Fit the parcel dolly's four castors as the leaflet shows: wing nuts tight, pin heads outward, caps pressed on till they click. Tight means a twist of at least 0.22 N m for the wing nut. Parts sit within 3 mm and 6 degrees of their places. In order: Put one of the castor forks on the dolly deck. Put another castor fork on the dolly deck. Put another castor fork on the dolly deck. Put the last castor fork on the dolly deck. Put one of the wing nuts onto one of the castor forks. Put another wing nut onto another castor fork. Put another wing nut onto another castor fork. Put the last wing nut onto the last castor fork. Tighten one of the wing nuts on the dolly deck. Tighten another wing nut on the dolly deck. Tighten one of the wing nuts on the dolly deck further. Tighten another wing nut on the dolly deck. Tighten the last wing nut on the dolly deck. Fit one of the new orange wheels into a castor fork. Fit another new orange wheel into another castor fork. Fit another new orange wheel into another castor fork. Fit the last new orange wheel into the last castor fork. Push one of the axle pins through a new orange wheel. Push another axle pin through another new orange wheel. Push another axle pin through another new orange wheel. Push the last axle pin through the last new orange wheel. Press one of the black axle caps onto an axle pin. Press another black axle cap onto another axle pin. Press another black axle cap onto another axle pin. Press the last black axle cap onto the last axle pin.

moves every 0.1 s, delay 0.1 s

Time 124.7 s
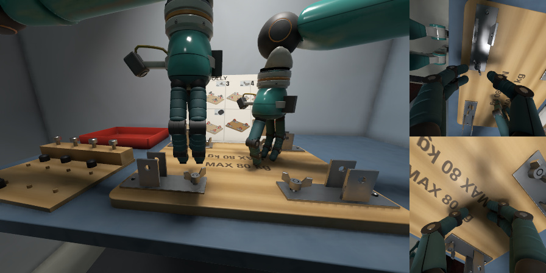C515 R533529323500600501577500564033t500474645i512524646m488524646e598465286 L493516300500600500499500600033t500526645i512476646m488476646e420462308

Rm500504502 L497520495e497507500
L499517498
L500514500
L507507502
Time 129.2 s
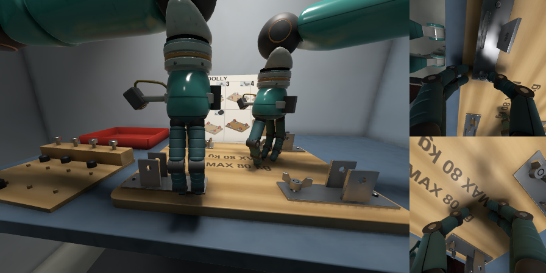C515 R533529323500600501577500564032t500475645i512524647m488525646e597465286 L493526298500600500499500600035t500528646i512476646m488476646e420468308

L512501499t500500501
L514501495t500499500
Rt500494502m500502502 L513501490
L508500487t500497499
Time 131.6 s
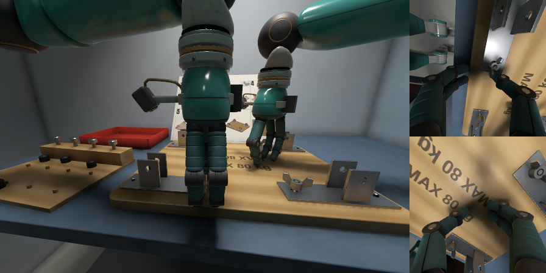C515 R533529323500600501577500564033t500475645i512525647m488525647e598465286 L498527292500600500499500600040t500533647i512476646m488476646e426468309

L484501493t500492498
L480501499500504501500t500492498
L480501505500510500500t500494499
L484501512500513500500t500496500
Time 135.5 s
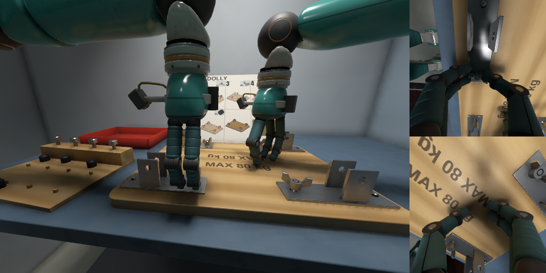C515 R532529323499600501577500564033t500475646i512525647m488525647e598465286 L492526300500600500507500600021t500519645i512480646m488480646e419467308

L500501501499501500500t500494498i500504499m500504499
L500500501499510500500t500502501i500501501m500501501
L501500502500520500500
L501500502500524500500t500503501
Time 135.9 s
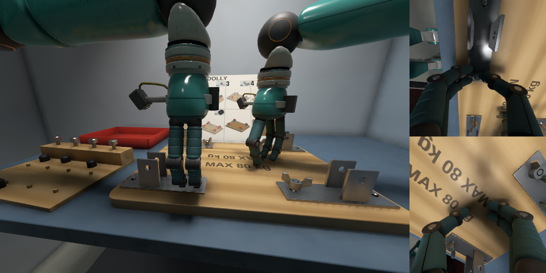C515 R533529323499600501577500564033t500475646i512525647m488525647e597465286 L492526300500600500510500599014t500515644i512483646m488483646e419467308

L501501502500525500500t500503501
Rt500497501 L501501502500525500500
L501501502500525500500t500503501
L501500502500524500500
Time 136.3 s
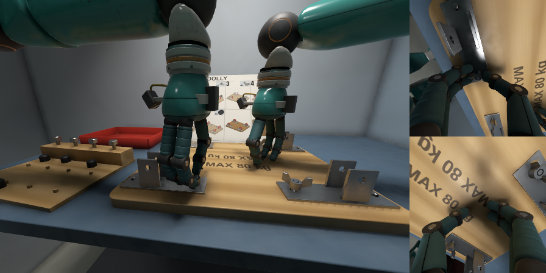C515 R533529323500600501577500564033t500475646i512525647m488525647e597465286 L492526301500600500546500589017t500517645i512483647m488483647e419468308

L501500502500524500500e501496500
L502501502500525500500
L502501502500525500500t500501500
L501501502500525500500
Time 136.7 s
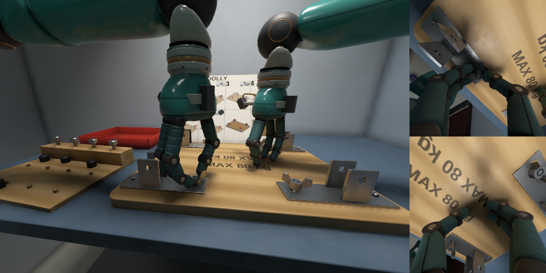C515 R533529323500600501577500564033t500475645i512525647m488525647e597465286 L493526301500600500575500566018t500519646i512483647m488483647e419467308

L501501502500525500500
Rm500504501 L502501501500524500500
L502500501500524501500
L502500501500525501500t500500499
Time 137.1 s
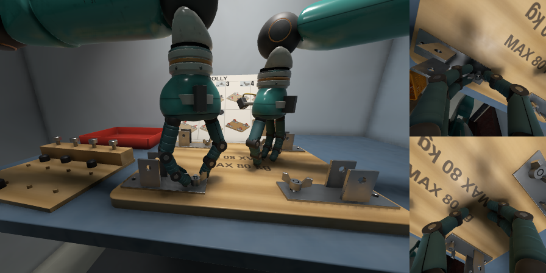C515 R533529323500600501577500564033t500475645i512525647m488525647e597465286 L493527302500600500594500534019t500519646i512483647m488483647e420467308

L502501501500525500500t500499500
Rt500496501 L502501501500525500500m500500499
L501500501500525500500
L501500501500525500500
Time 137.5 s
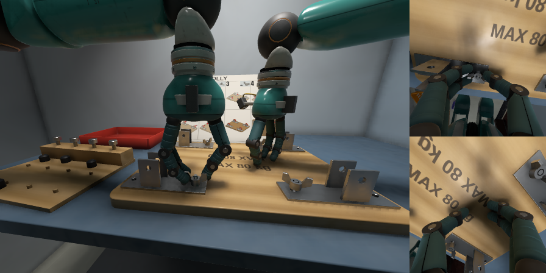C515 R533529323500600501577500564033t500475645i512525647m488525646e598465286 L494527302500600500600500497018t500518645i512483647m488483647e421468308

L501500500500524500500
L502500500500525500500
L502500500500525500500m500501500
Rm500504502 L502500500500525500500
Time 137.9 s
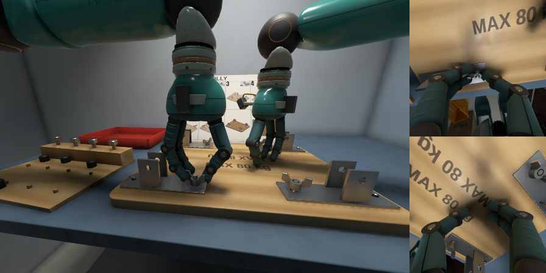C515 R533529323500600501577500564033t500474645i512524646m488525646e598465286 L494527302500600500592500461018t500518646i512483647m488482646e421468308

L502500500500525500500
L501501500500525501500
L501501500500524501500m500502500e502496501
Rm500504502 L501500500500516500500
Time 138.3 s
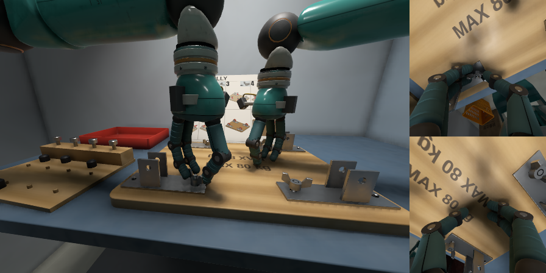C515 R533529323500600501577500564033t500474645i512524646m488524646e598465286 L495527302500600500572500431018t500518646i512483647m488482647e422468308

Lm500503500
hold
Rt500498502 Lm500503499
Ri500501501
hold
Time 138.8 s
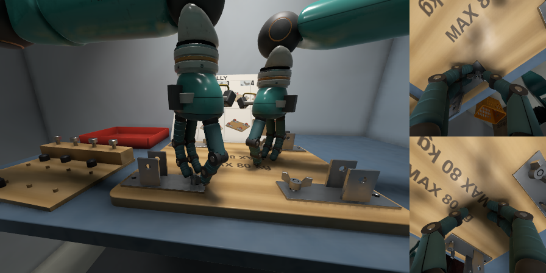C515 R533529323500600501577500564033t500475646i512525647m488525647e598465286 L495526302500600500563500422018t500518646i512483647m488482647e422467309

Rm500504502 Lm500503499
Rt500497501i500500499 Lm500504499
hold
hold
hold
Ri500500501 Lt500501499
Lm500505498
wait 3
Lm500503499
Rt500498500 Lt500497499i500503499m500504499
Lt500493498i500506498m500506498
Ri500500499 Lt500492498i500507498m500507498
Rm500505502
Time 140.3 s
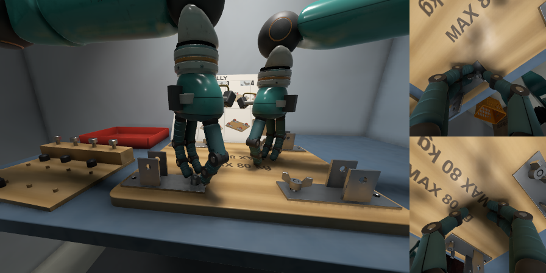C515 R533529323500600501577500564033t500474645i512524647m488524647e598465286 L495526301500600500563500422016t500518645i512485646m488483646e422467309

Lt500494498i500501499m500507498
Lt500496498i500498500m500506498
Rt500499501i500500501m500506502 Lt500497499i500497501m500504499
Lt500498499i500496501
L501500501500496500500t500499500m500503499
L500500501500486500500t500503500i500494501m500499499
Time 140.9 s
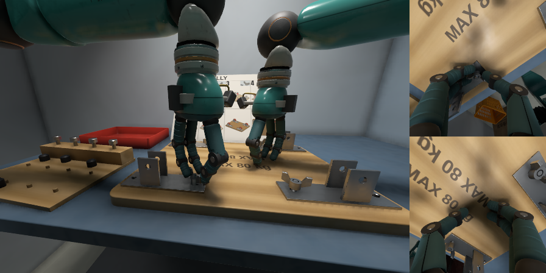C515 R533529323500600501577499564033t500474645i512525647m488524647e597465286 L495526301500600500563500422015t500517645i512487645m488482647e422467309

Rt500499501 L500494502499481500500t500507501i500491501m500495500
L500482503499484500500t500508501i500491501m500494500
L500479507500482500500t500507500
L500486512500474500500
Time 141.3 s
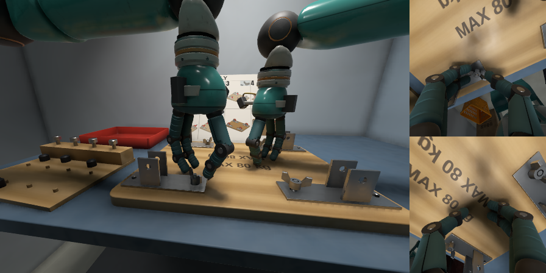C515 R533529323500600501577499564033t500474645i512525647m488524647e597465286 L495522302500600500579500439026t500522646i512479646m488478647e422465309

L501492516500468500500t500501500i500498500
L501495517500467500500
L502497518500467500500
L502498518500467500500e502495500
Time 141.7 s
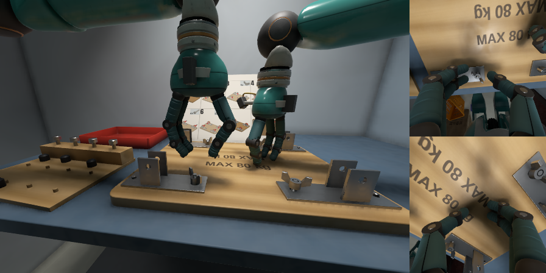C515 R533529323500600501577499564033t500475645i512525647m488525647e597465286 L495518308500600500598500479033t500526646i512476647m488475647e422462308

Ri500499499 L501499518500467500500e502494500
L501499518500466500500
L502499518500466500500
L502499519500466500500
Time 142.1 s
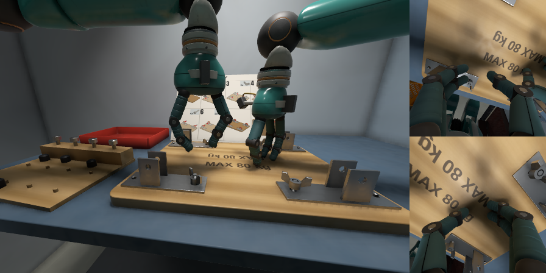C515 R532529323500600501577500564032t500475645i512524646m488525647e597465286 L496517315500600500596500529033t500525646i512475647m488475647e423461309

Ri500501500 L502500519500466500500
Ri500501501 L502500518500467500500
L502500518501467500500
Rm500505501 L501501518501466500500
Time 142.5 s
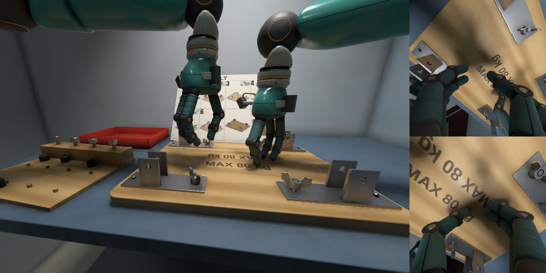C515 R532529323500600501577500564032t500475645i512524646m488525647e597465286 L496516323500600499569500573033t500525646i512475647m488475647e424460309

L501501518500466500500
Rt500498502 L502500518500467500500
L502500519500467500500
L502501518500467500500e505496500
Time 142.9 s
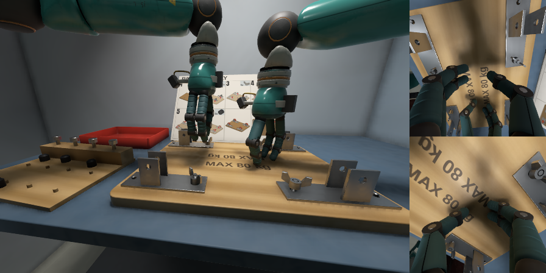C515 R532529323500600501577500564033t500475645i512525647m488525646e598465286 L497516331500600500524500597033t500525646i512475647m488475647e427460309

Ri500499500 L502501518501466500500
Rt500496501m500503502 L502501518501466500500
R502503499 L502502518500467500500
R502491499500498499500 L502501519500467500500
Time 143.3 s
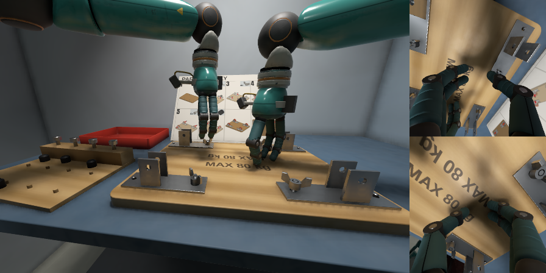C515 R532529323499600501577500564032t500476646i512525647m488526647e598465286 L497516339500600500473500596033t500525646i512475647m488475647e430460310

R496482494500492499500m500503501 L501500518501466500500
R487480486500482500500t500501499m500498499 L501500517501466500500
R480488479500475500500t500502499 L501501516500468500500
R477496476500472500500m500497499 L501502515500470500500
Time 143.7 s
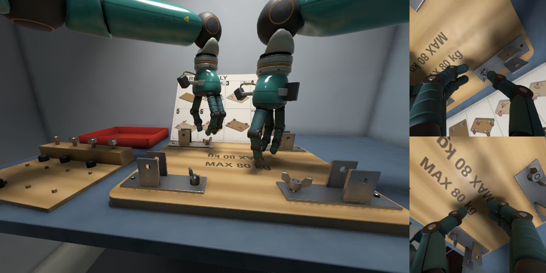C515 R530523319500600500567500574036t500472646i512524647m488528648e597462286 L498516347500600500429500571033t500525646i512475647m488475647e434460310

R477501475500472500500 L501502512501478500500
R476503475500472500500e486499507 L500501506501489500500
R478504477500475500500
R482504481499479500500
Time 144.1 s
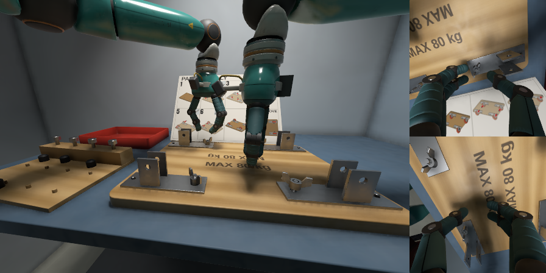C515 R520522309500600501531499595033t500474646i512524647m488525647e592461288 L498516351500600500410500544033t500525646i512475647m488475647e437460310

R489509488499486500500
R496518495 L501501500
R500521499500499500500
R500518500
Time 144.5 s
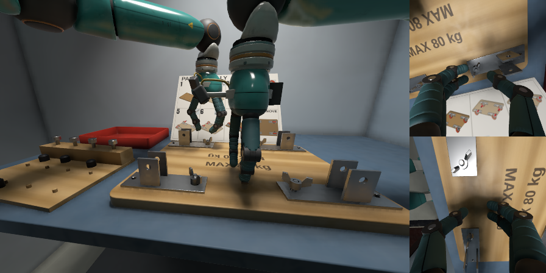C515 R515527303500600500510500600033t500474646i512524647m488525647e589464290 L498516351500600500410500544033t500525646i512475647m488475647e437460310

R500511500
R500512500
Rm500499500
hold
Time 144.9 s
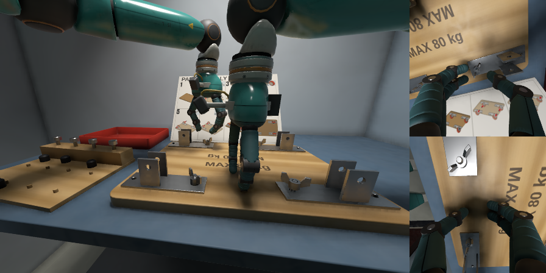C515 R515529303500600501509499600033t500474645i512524646m488525646e588466290 L498517351500600500410500544033t500525646i512475647m488475647e437460311

Rt500501501
Ri500501500
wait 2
Rt500501501 L501498501
Ri500500501 L502497502500501500500
Rm500498501 L502498502
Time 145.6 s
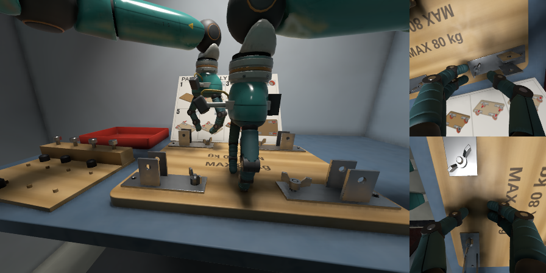C515 R515529303500600500509500600034t500474645i512525646m488525646e588466290 L498516351500600500410500544033t500525646i512475647m488475647e437460311

hold
Rt500502501
hold
hold
R500510500t500502501 L506511505
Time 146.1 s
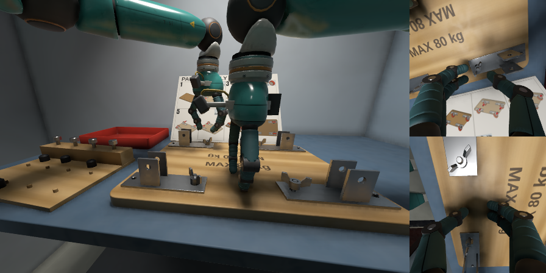C515 R515529303500600500509500600033t500474645i512524647m488525647e588466290 L499516352500600500411500545033t500525646i512475647m488475647e438460311

R500509500 L512522507
L510525505
Rm500497500 L504520503
L506512504
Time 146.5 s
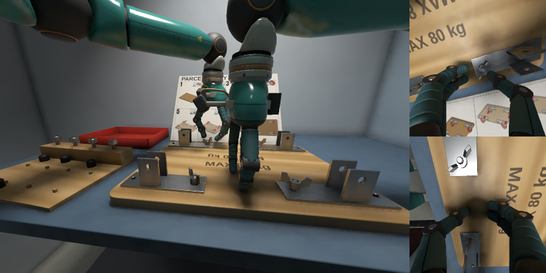C515 R515529303500600500509500600033t500474646i512525647m488525647e588466290 L502524353499600500411499545033t500525646i512475647m488475647e442463311

L511505505
L510501503
hold
hold
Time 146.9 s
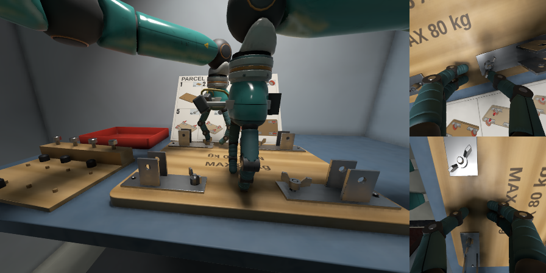C515 R515529303500600500509500600032t500475646i512525647m488524647e588466290 L506526355500600500411499545033t500526646i512475647m488475647e447465310

R500500501500500500500t500501500
hold
Rm500501500
Rt500499500
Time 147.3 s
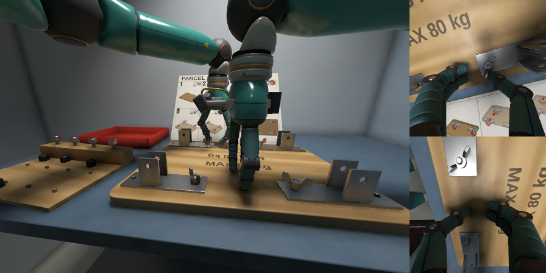C515 R515529303500600500509500600031t500475646i512525647m488523647e588465290 L506525355500600500411500545033t500526646i512475647m488475647e447465310

hold
R500501500
R499505500
R499509499500501500500 L500502500499500500500
Rt500499500 L504502498
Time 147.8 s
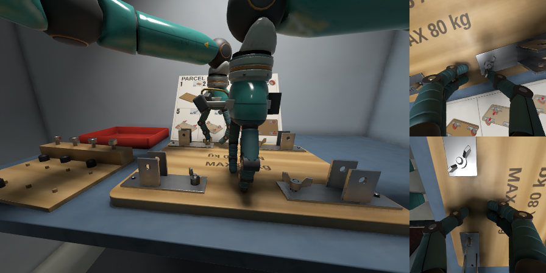C515 R515529303500600500509500600032t500475646i512525647m488524647e588466290 L506525355500600501411499545033t500526646i512475647m488475647e447465310

Rt500499500 L510502497
Ri500499500 L512501493
R499509499 L511501489
Rm500501500 L507500486
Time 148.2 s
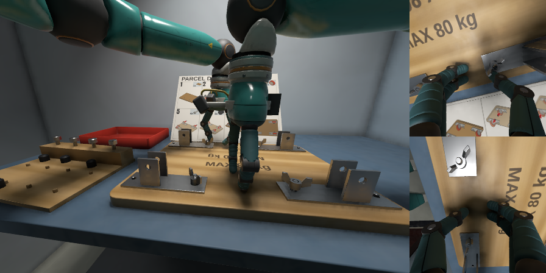C515 R515529303500600500510500600032t500475645i512525647m488524646e588466290 L509526353499600500411500545036t500528646i512475647m488475647e449465310

L502500485t500496499
L496500486
L491500489t500496499
Rt500499501 L487501494t500498499
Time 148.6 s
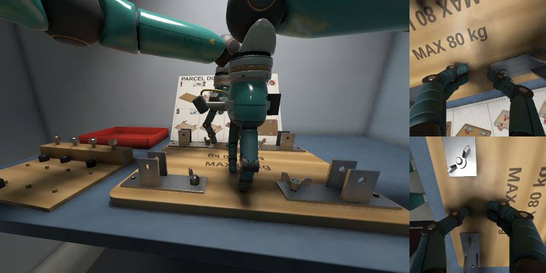C515 R515529303500600500510500600032t500475645i512525646m488524646e588466290 L510526347500600500411500545032t500525645i512475647m488475647e446465310

L485501498
Rm500501501 L485501503t500502500
L486501508t500503501
L489501512t500505501
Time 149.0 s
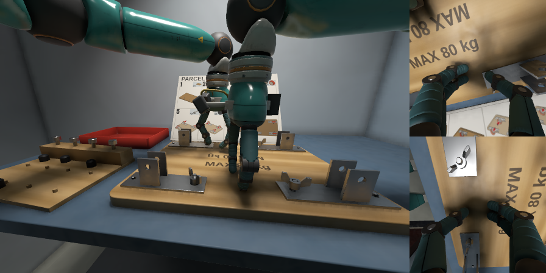C515 R515529303500600500510500600032t500475645i512525646m488525646e588466290 L504526346500600500411500545029t500521644i512475647m488475647e440465311

Rt500498502 L493501514t500506502
L496501510
L499501504t500506502
L500500501t500505501
